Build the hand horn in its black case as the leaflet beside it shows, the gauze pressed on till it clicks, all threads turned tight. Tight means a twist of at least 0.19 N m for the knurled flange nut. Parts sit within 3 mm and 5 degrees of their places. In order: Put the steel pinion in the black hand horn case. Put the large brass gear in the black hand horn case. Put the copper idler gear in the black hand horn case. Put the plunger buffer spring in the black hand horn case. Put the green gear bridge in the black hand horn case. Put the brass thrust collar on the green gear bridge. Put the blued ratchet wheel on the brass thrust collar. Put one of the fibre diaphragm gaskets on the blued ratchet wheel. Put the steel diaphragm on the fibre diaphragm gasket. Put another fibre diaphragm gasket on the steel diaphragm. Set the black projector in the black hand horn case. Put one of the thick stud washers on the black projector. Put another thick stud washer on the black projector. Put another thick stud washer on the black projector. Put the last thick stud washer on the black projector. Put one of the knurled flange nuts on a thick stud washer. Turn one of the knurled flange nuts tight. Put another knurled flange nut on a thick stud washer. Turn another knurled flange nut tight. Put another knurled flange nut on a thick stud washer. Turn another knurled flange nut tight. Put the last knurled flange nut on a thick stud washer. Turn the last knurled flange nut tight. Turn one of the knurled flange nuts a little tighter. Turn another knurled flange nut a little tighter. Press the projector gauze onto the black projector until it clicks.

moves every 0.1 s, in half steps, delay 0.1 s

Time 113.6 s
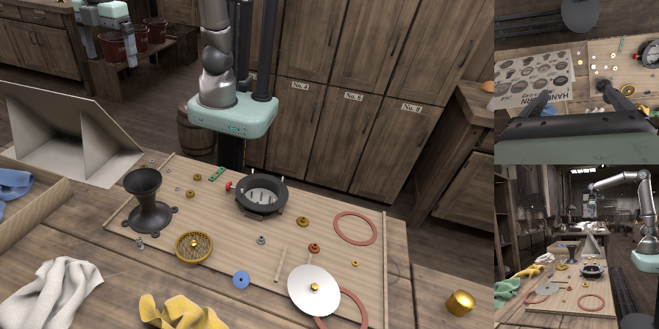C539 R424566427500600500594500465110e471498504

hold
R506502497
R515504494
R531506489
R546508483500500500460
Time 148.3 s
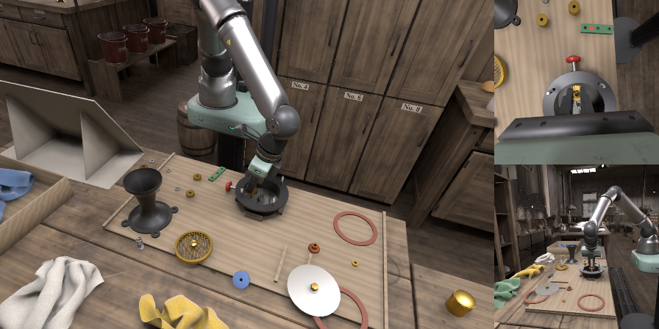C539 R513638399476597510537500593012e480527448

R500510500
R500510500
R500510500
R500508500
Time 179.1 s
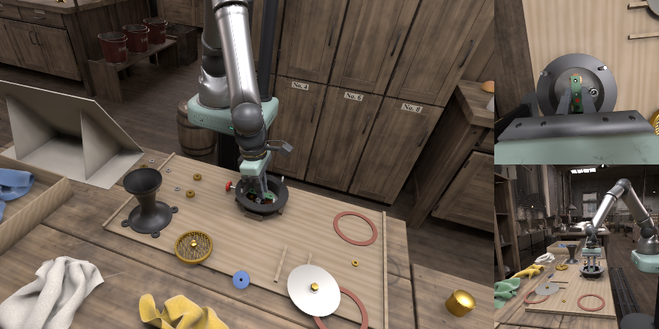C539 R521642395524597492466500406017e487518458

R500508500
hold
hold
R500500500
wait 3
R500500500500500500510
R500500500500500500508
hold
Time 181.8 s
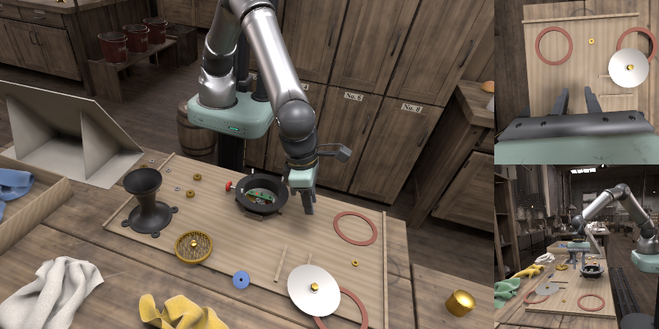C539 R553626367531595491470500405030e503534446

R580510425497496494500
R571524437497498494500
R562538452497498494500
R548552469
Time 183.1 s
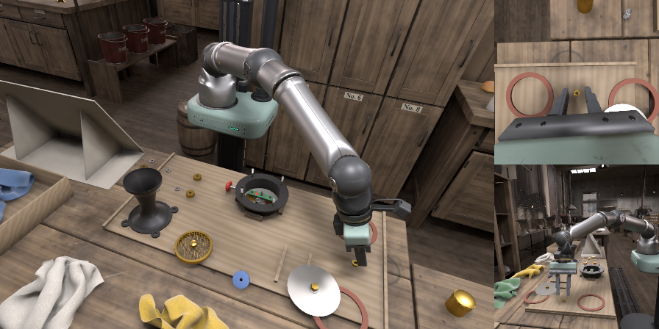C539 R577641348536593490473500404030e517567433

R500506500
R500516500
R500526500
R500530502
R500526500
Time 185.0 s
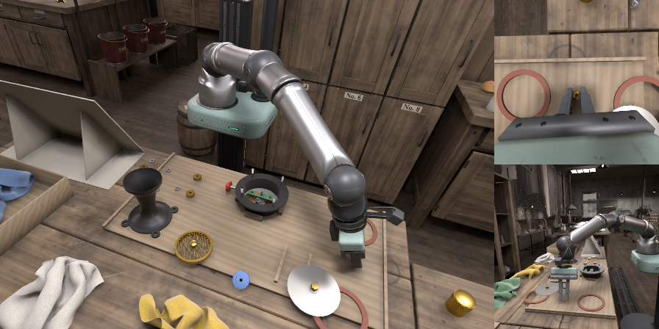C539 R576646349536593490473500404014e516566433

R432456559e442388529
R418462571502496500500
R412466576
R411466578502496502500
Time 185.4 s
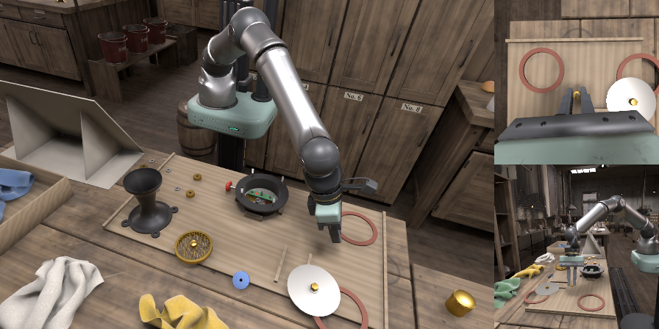C539 R561637361537592490474499403014e504543440

R411466578502496502500
R410466576502496500500
R412466576502496500500
R414468574502496502500
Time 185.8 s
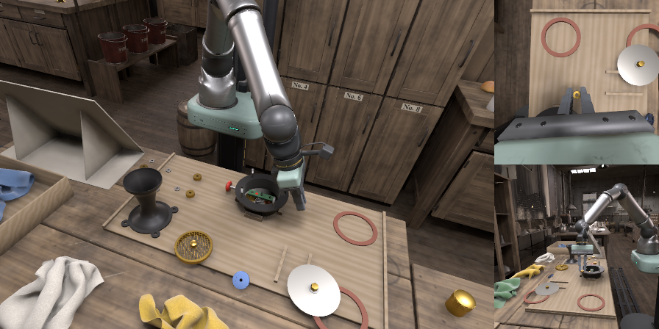C539 R542630379537593491477499403014e490524452

R423482566502496502500
R437504554
R460532532502498500500
R482554515
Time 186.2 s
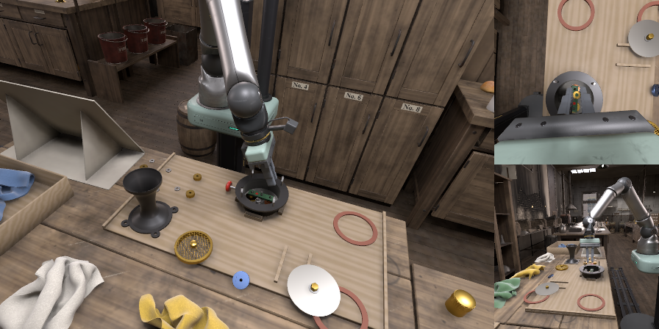C539 R525626393536593492479500402014e481514464

R493554505
R496538503
R500518500
hold
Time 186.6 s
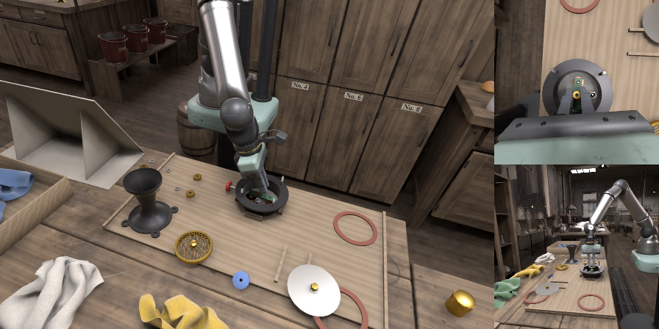C539 R522637396537593493480501402014e479517458

hold
hold
hold
R500502500
R498506500
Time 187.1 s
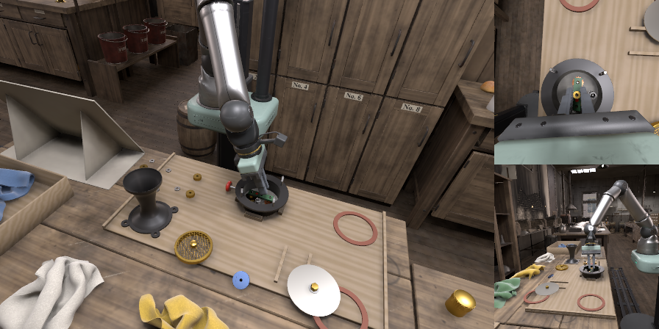C539 R522637395537593493480500402014e479517458

R498508500
R500508500
R500510500
R500510500
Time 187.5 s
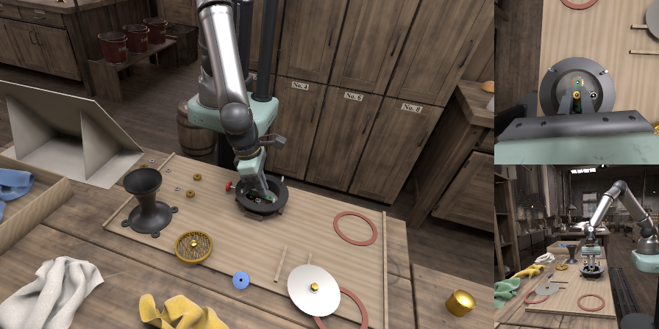C539 R522639395537593493480500402014e478518457

R500510500
R500510500
hold
R500504500
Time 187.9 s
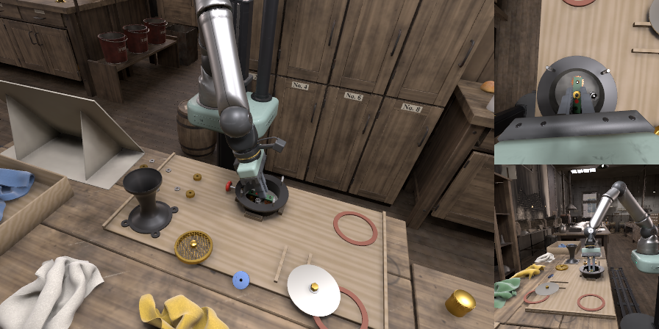C539 R522641395537593493480500402014e478519456

hold
hold
R500500500
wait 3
R500500500500500500510
R500500500500500500509
hold
hold
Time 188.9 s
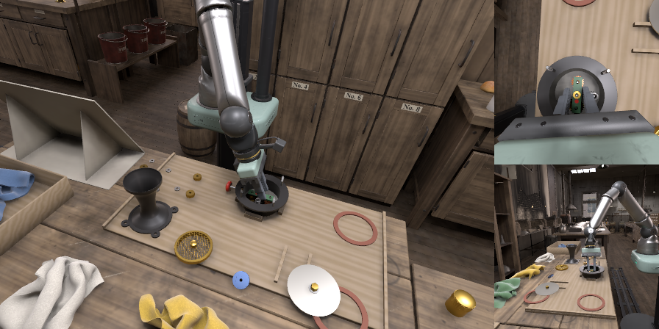C539 R522641395537593493480500402023e478519456

R500496500
R500484500
R500466498498498500500
R499438496496494501500
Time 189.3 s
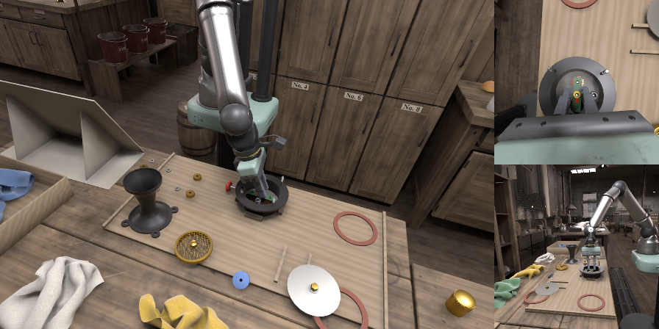C539 R522637395537593492480500402023e479517459

R499428492494484503500
R495442482487464506500
R494468471479442511500
R490490461474424514500
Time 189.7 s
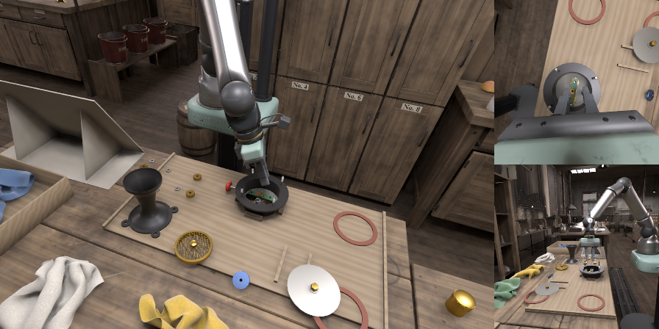C539 R521625391534594492508489401023e478514463

R491506457470414515531
R489512455470412515500
R490510457472412516500
R490508457474412516500
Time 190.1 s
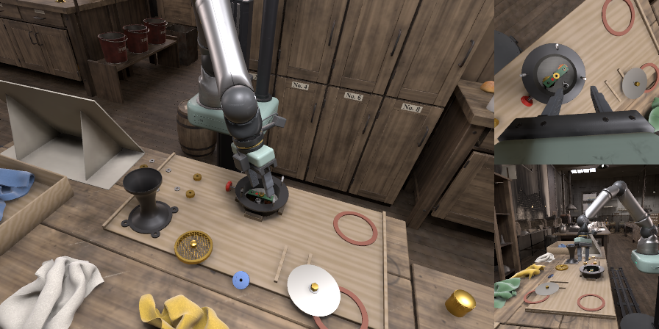C539 R519626383529595492562475426054e476518458

R489510455476410516500
R489510455476410516500
R489510455478410515500e479536467
R490508457480410515500e479538467
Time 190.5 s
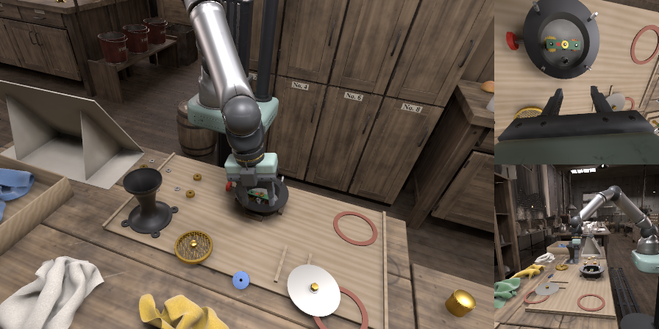C539 R517628373522597492597477489054e473525450

R489510455480410517500e483540468
R490510457482410517500e487542470
R490510457484408517500
R489510455484408517500
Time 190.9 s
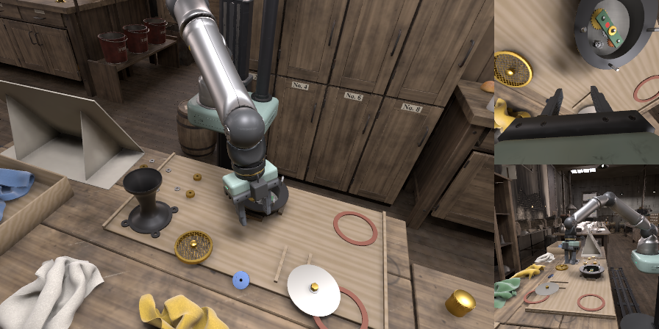C539 R514630363516598492582492557054e469534443

R489510455486408516500
R489510455488408516500
R489510455490408516500
R490508457492408517500
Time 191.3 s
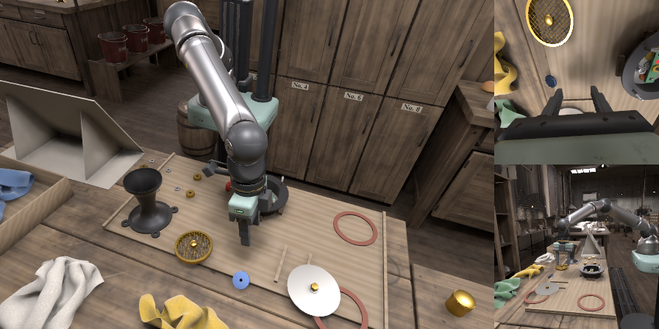C539 R511632352509599492515507599054e468547434

R490510457492406517500
R491510457494406517500
R489510455496408517500
R489510455496408517500
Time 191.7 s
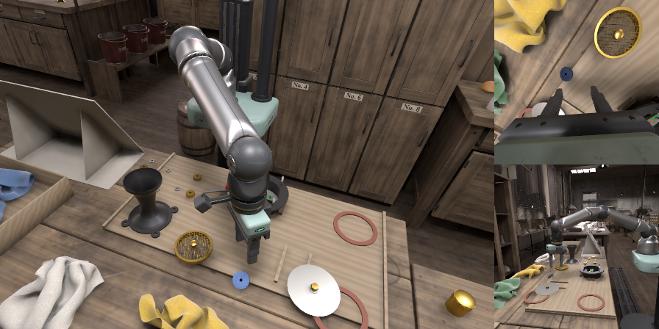C539 R509634342502600492446508584054e473559429

R490514459498412516500
R491520467500426514500
R494526475500446510500
R496524486499470506500
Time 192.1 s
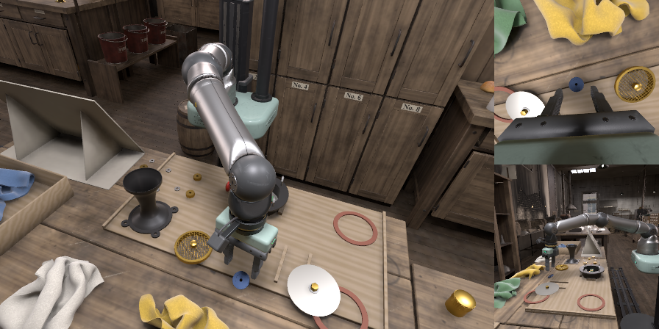C539 R507638335497600491411501545054e478568425

R499520494500488502500
R500510498500496500500
hold
hold
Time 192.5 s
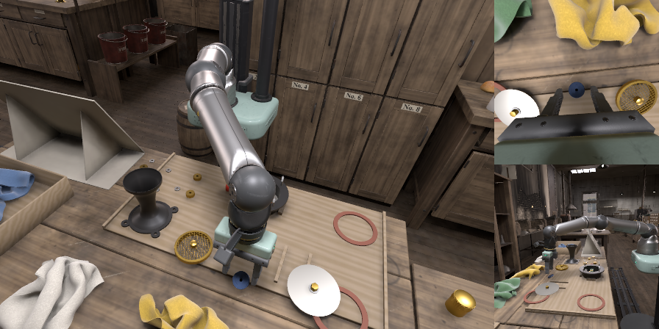C539 R507641334496600491407500536054e480573424

hold
hold
R500506500
R502516500
R502526500502500500500
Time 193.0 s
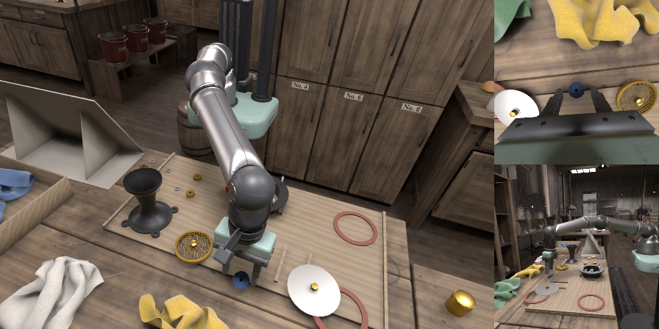C539 R507642334496600491407500536054e480573424

R502532500
R500528498502500500500
R500518500
R500510500
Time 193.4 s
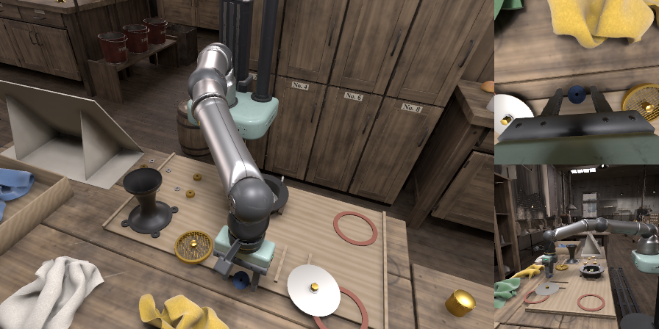C539 R507648334496600492407499536054e482577424

hold
hold
R502500500500500500460
R502500500500500500460
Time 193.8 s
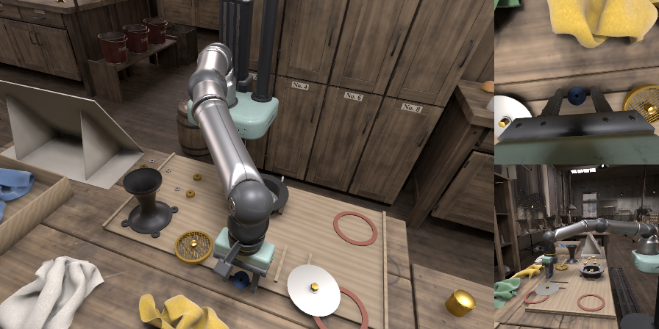C539 R507649334496600492407499536037e482578423

R500500500500500500463
hold
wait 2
R501490504500502502500
R502478512498504502500
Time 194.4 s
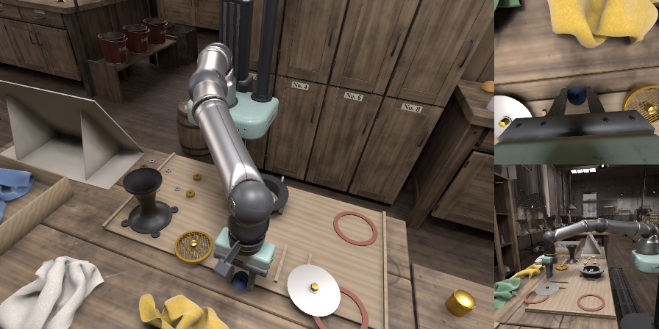C539 R507649334496600492407499536036e482578423

R506466529497510507500e470442513
R510458551495518509500
R516456577492526513500
R519458596489532518500
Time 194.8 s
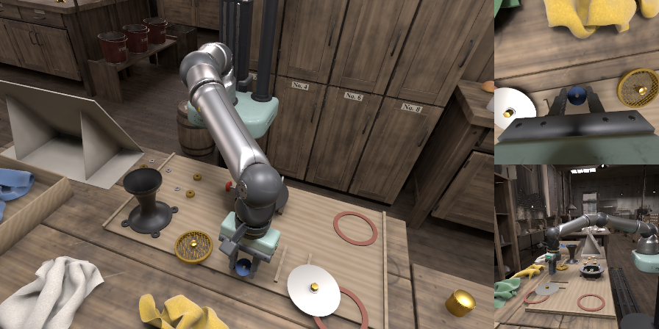C539 R509641342489599489412495546036e475559428

R520460604487536518500
R518462605485536518500
R518462605484536517500
R522462604482536517500e537426555
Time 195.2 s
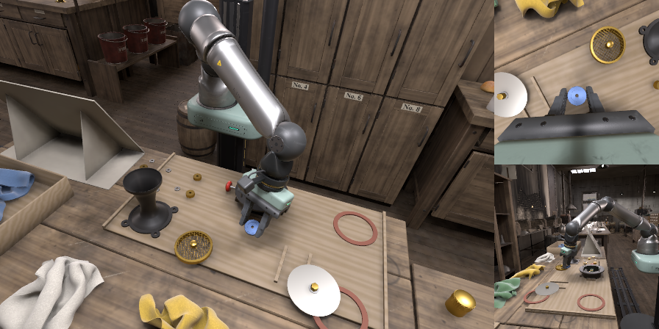C539 R512633362474595483426492566036e478540438

R521462602480534517500e541436555
R521468598480532515500e542446552
R519484586482528513500
R514506567485522510500
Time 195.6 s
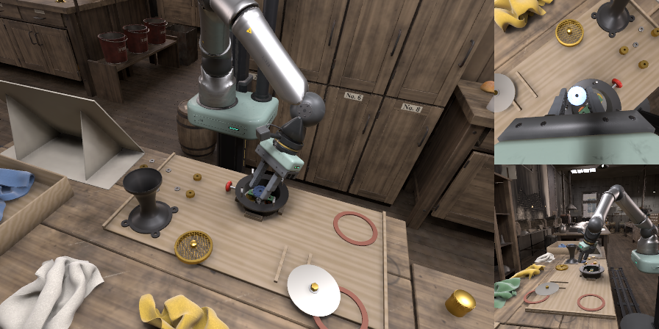C539 R517625385459588478446496584036e486525450

R508534539493514507500
R505554518496506503500
R503550506
R502532502500500500500
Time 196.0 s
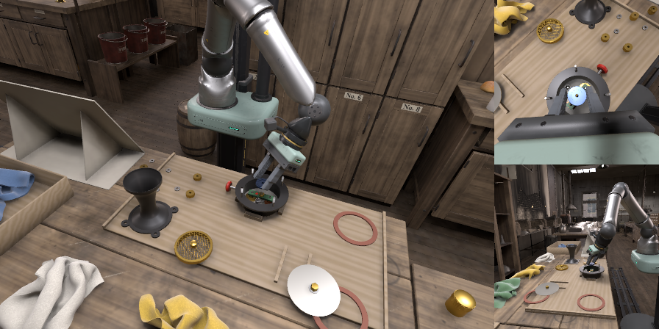C539 R519633395451584476456500590036e493526451

R500516500
hold
hold
hold
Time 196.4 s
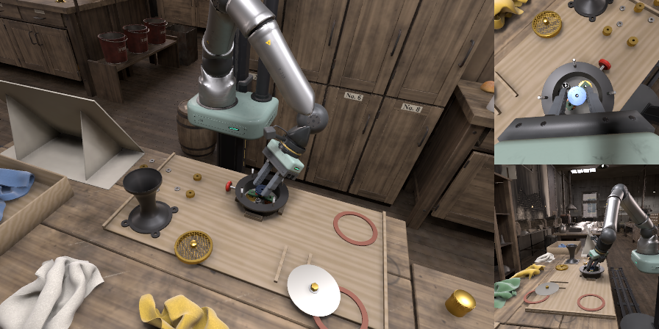C539 R519636395451584476456500590036e493527450

hold
R500502500
R500506500
R500510500
R500510500
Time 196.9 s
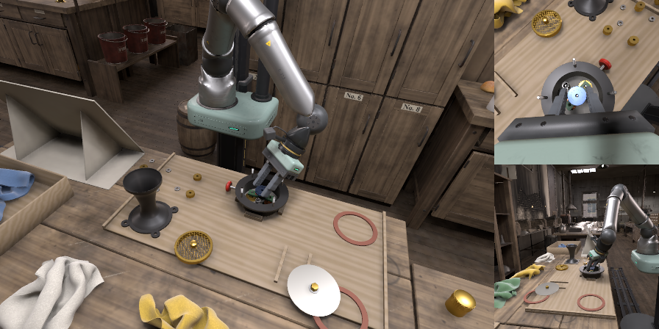C539 R519637395451584476456500590036e494527449

R500508500
R500508500
R500506500
hold
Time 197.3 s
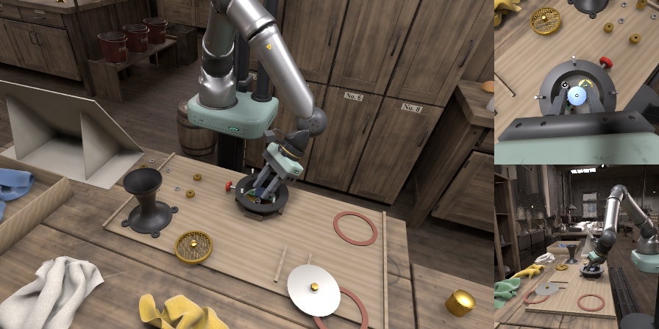C539 R519639395451584476456500590036e494528448

hold
R500500500
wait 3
R500500500500500500510
R500500500500500500508
hold
hold
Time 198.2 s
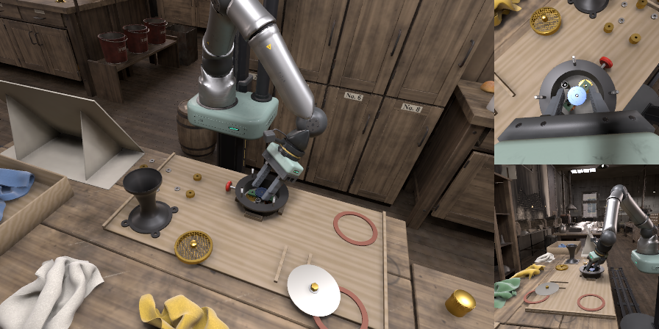C539 R519639395451584476456500590044e494528448

R500496500
R500486500
R502468500
R506444499502500498500
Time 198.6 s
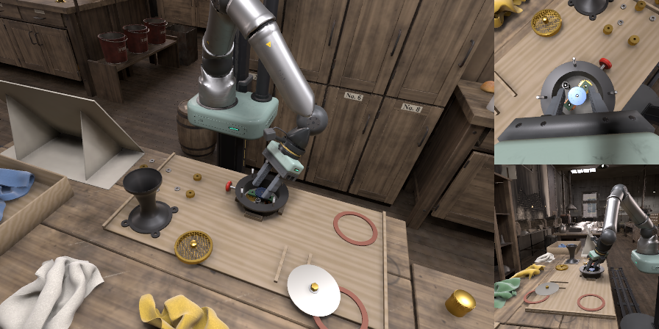C539 R519635395451584476456500590044e493526450

R520434497503498495500
R545450493506496489500
R575478489511494482500
R597508483517494477500
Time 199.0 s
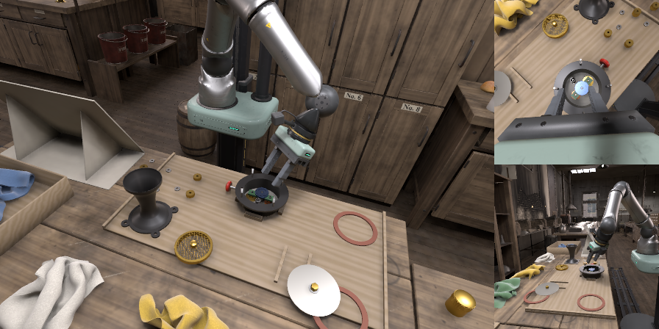C539 R529625393459589479454499589044e493524452

R611526483518492473482
R617532482518490471500
R614532481518490471500e521568450
R616534481516490469500
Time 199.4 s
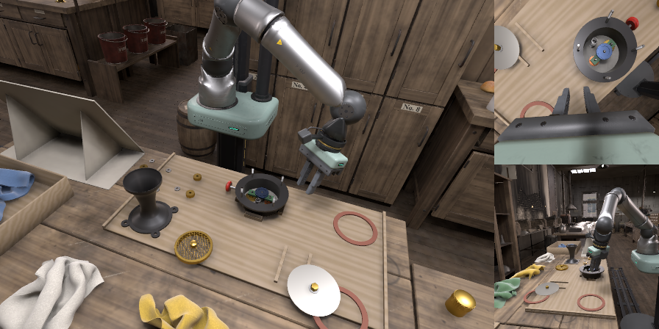C539 R554631390480597491447497585026e498537442

R607536484514490470500
R589538487511492476500
R565538488508494483500
R536534495504496489500
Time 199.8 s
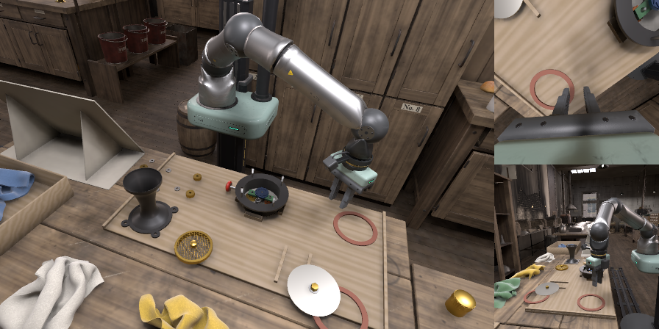C539 R574639386498600499442499581026e504551435

R514522500
R504510499
hold
hold
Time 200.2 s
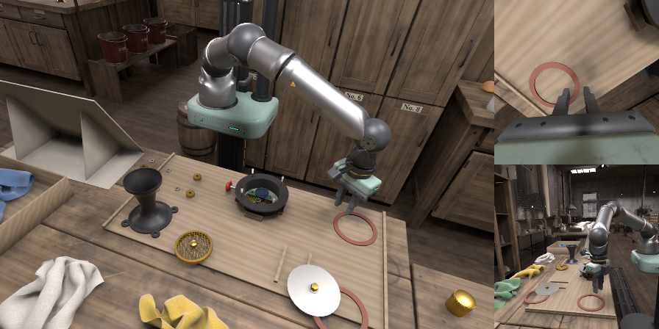C539 R576642386500600500441500581026e505553434

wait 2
R500506500
R500514500
R498526500
R498532500
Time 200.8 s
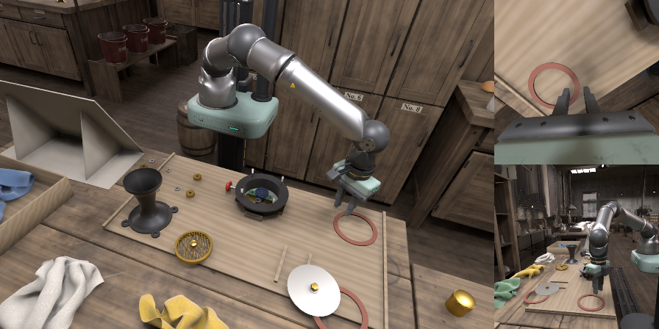C539 R576643386500600500441500581026e505554434

R500526500
R500518500
hold
hold
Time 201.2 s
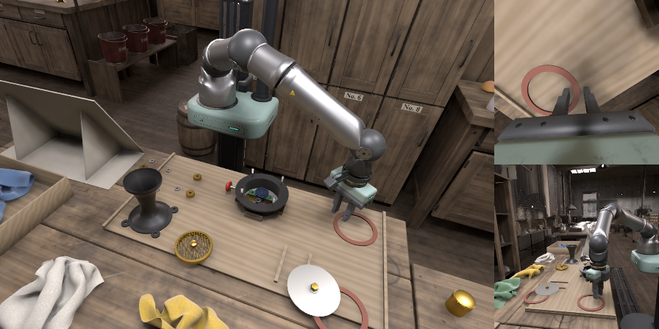C539 R575649386500600500441500581026e506556433

R500502500500500500473
hold
hold
hold
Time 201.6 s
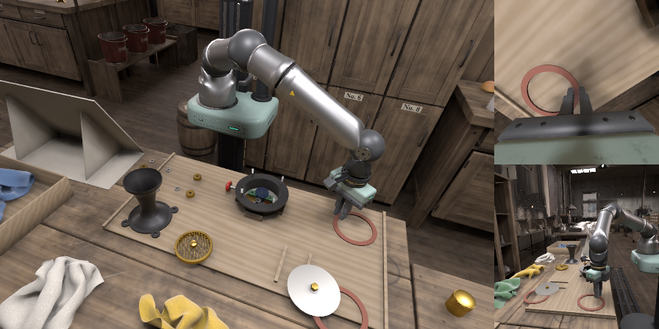C539 R575649386500600500441500581009e506556433

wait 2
R500486500
R500466500
R498438500500502500500
R492420503500506500500e482462513
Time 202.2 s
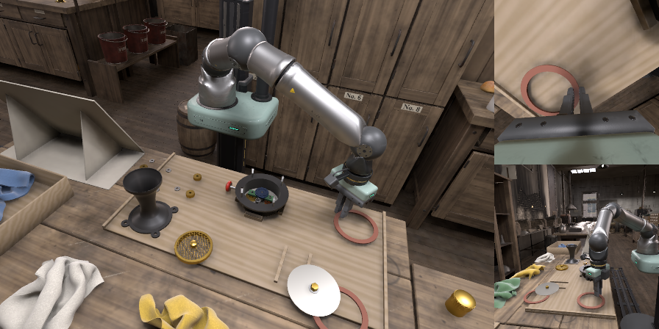C539 R575644386500600500441500581009e505553435

R475422510500520500500
R454436519500538500500
R429456529502560500500
R410476536502576500500
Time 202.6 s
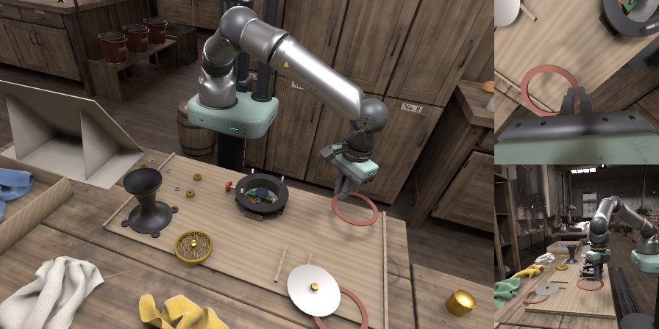C539 R568628389500600499461501592009e496539440

R401486539502582500500
R399488541500584500500
R399490541500584500500
R403494541502580500500
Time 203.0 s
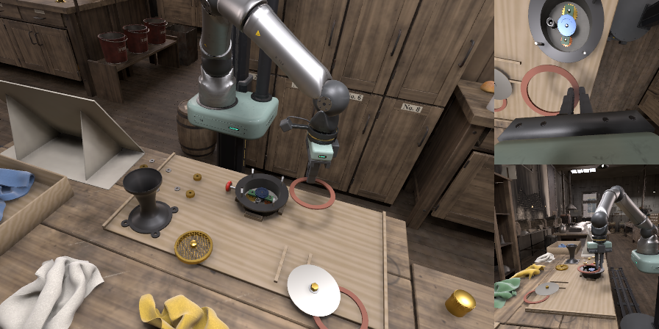C539 R549625397500600499515501599009e486526449

R420504532502568500500
R441512523502550502500
R466516513502528502500
R485516506500512500500
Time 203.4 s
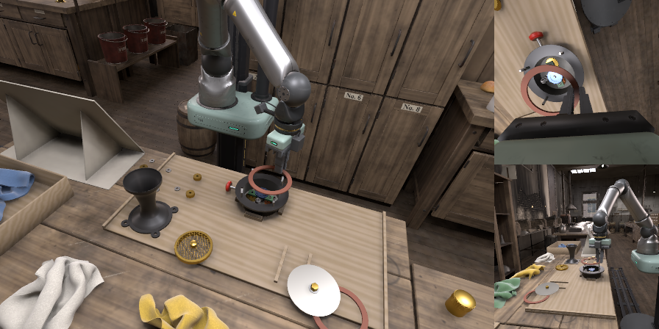C539 R530626405500600500564500577009e480516460

R496512503
hold
hold
hold
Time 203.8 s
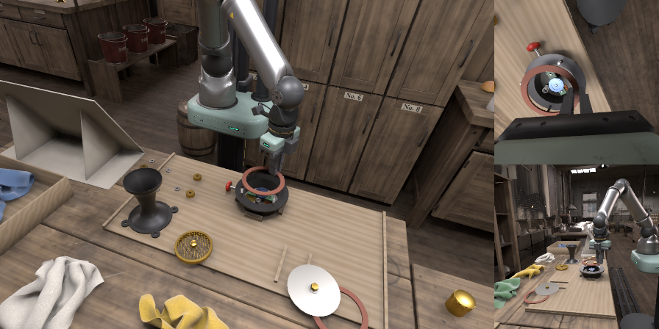C539 R529628405500600500567500575009e480516460

hold
R500502500
R500506500
R500508500
R500510500
R500510500
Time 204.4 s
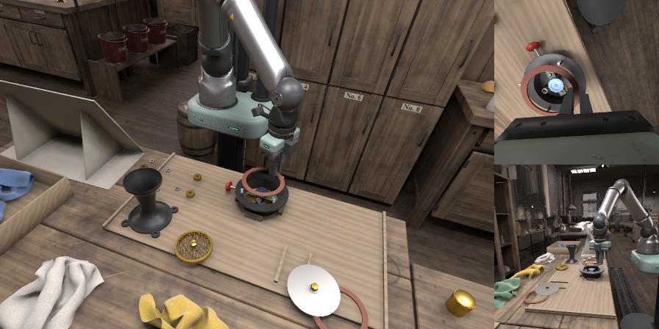C539 R529629405500600500566500575009e480517459

R500512500
R500512500
R500510500
R500510500
